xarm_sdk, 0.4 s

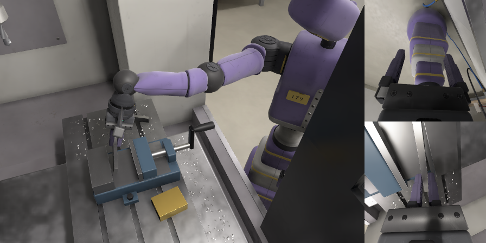R 484 -437 572, 37 -11 -92, 55 -77 31, 10. L 273 50 362, 0 0 -100, 0 -100 0, 68. Camera 861 -51 1210, -61 -29 -74, -44 90 0
right.set_servo_cartesian([483.7, -437.4, 571.5, 161.4, -13.0, 40.0])
right.set_gripper_position(119)
left.set_servo_cartesian([272.6, 50.0, 362.3, -179.9, 0.1, 0.0])
left.set_gripper_position(850)

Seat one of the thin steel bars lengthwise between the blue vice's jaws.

right.set_servo_cartesian([490.0, -429.7, 574.5, 161.0, -9.1, 48.6])
right.set_gripper_position(7)
left.set_servo_cartesian([272.6, 50.2, 362.3, -179.8, 0.1, 0.0])
